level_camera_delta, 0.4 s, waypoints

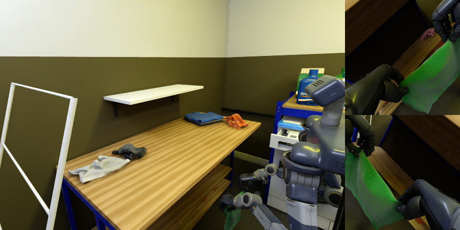R 437 818 1017, -19 98 8, -90 -21 39, 4, tips 16 33 125, 21 53 126, 1 51 128, -13 48 122, -28 49 110. L 293 818 855, -11 98 17, 51 20 -84, 3, tips 19 -41 123, 21 -63 124, 9 -55 129, -13 -54 122, -28 -56 109. Base. Camera 1354, -1 28 96, 100 3 0

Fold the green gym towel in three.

R500462500500500500496t503534485i498479491m504486492r500500500l500500500 L501461500500500500497t500473487i499506498m496517491r500500500l500500500
